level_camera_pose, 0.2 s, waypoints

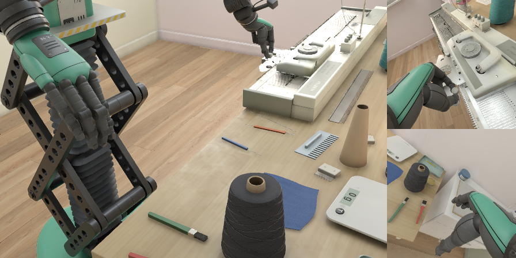R -178 298 548, 0 100 0, 79 0 -61, 96, tips 15 -12 123, 21 106 124, 4 106 125, -13 107 122, -28 104 102. L 227 486 1320, 22 97 -14, -53 0 -84, 3, tips 15 -35 124, 16 -60 125, 6 -44 65, -10 -42 58, -22 -41 52. Camera 586, -2 50 87, 100 4 0
R455575387500600500579500439096t500500500i500500500m500500500r500500500l500500500 L557621580522597486447500416003t500500500i500500500m500500500r500500500l500500500

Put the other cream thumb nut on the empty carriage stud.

L559622584523597489459500409000t500494498i501505499
